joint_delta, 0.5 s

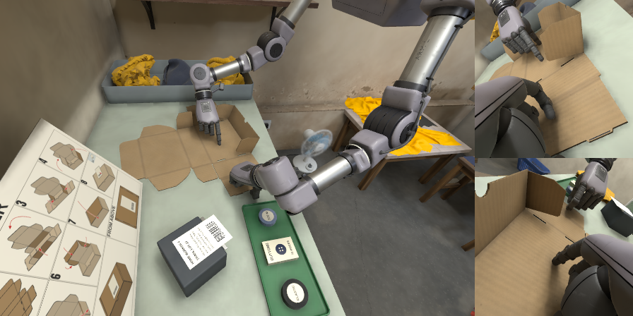R joints 26 -1 50 -142 78 82, 499 -59 12, -1 1 -100, 0 100 1, 74, tips 15 -14 122, 26 106 124, 5 44 74, -11 40 66, -27 37 60. L joints 13 18 60 -119 75 83, 462 222 4, 2 -7 -100, -24 97 -7, 28, tips 16 -17 109, 24 -76 109, 5 -44 75, -11 -40 66, -27 -38 60. Torso joints 531. Base. Camera 669 618 566, -28 -66 -70, -94 33 7

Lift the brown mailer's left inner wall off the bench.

R500502472498475479485t492508501i498485504m500500500r500499500l500500500 L500478497479487503501t500500500m500500500r500501500l500500500 T498 B500500500
